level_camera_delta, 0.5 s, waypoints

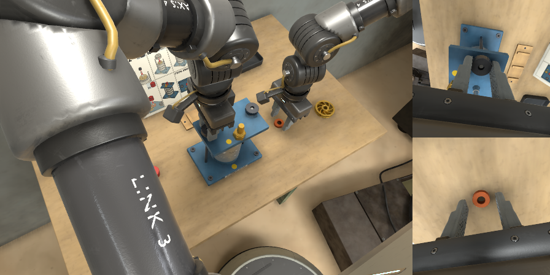R 232 714 465, 0 100 0, -50 0 86, 44. L 20 556 335, 0 100 0, -44 0 90, 28. Camera 739, 2 87 49, 100 -3 0

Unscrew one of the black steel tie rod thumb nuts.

R527402514500500500500 L500500500500373500490
